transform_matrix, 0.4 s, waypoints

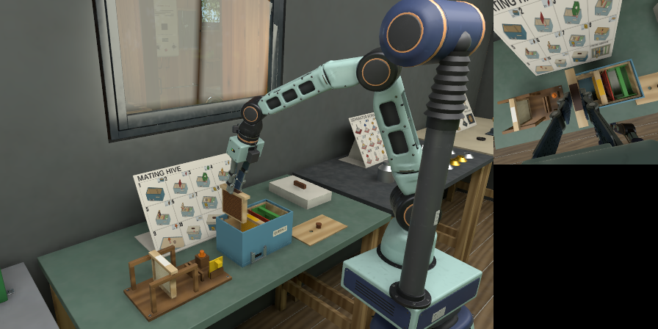R 501 255 269, 33 5 -94, 14 -99 0, 21. Base. Camera -487 840 760, 79 -51 -34, -53 -85 1
matrix: 0.933 0.144 0.331 0.501 0.135 -0.990 0.048 0.255 0.334 0.000 -0.943 0.269; gripper: 0.021
base: 0.000 0.000 0.000

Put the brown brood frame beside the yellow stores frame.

matrix: 0.933 0.144 0.330 0.511 0.136 -0.990 0.048 0.209 0.334 0.000 -0.943 0.255; gripper: 0.011
